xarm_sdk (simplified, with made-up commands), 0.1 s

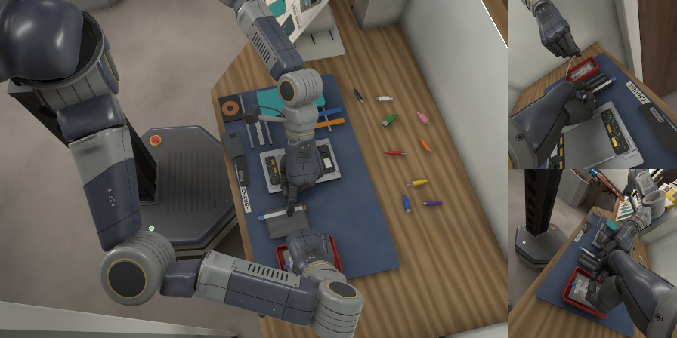R 403 -436 71, -2 0 -100, -14 99 0, 0, tips 17 37 106, 19 54 108, 7 44 67, -10 41 59, -21 41 54. L 402 -262 20, -14 -10 -98, -17 98 -8, 0, tips 33 -78 95, 29 -110 121, 5 -40 64, -10 -37 59, -22 -37 54. Base. Camera 342 -577 920, -2 37 -93, 100 -5 -4
right.set_servo_cartesian([403.1, -436.0, 70.9, 179.9, -1.2, -172.0])
right.set_gripper_position(0)
right.move_thumb(17.3, 36.8, 106.3)
right.move_index(18.9, 54.1, 107.5)
right.move_middle(6.9, 43.6, 66.8)
right.move_ring(-9.7, 41.2, 59.3)
right.move_little(-21.4, 40.5, 53.8)
left.set_servo_cartesian([402.3, -261.9, 19.8, -175.6, -9.1, -170.9])
left.set_gripper_position(0)
left.move_thumb(32.7, -77.6, 94.7)
left.move_index(28.8, -109.8, 121.4)
left.move_middle(5.3, -40.5, 64.0)
left.move_ring(-9.7, -37.5, 58.8)
left.move_little(-22.3, -37.1, 54.5)
base.move(0.0, 0.0, 0.0)

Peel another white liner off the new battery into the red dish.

right.set_servo_cartesian([394.3, -437.8, 49.0, 179.6, -3.3, -172.0])
right.move_thumb(17.7, 39.7, 104.0)
right.move_index(19.5, 50.5, 105.4)
right.move_middle(6.9, 43.7, 66.7)
right.move_ring(-9.7, 41.3, 59.2)
right.move_little(-21.2, 40.6, 53.7)
left.set_servo_cartesian([401.5, -259.4, 13.2, -177.2, -8.9, -170.8])
left.move_thumb(32.7, -77.7, 95.1)
left.move_index(26.7, -101.8, 124.0)
left.move_middle(5.2, -40.6, 64.3)
left.move_ring(-9.7, -37.5, 58.7)
left.move_little(-22.0, -37.2, 55.3)
base.move(0.1, 0.0, 0.0)
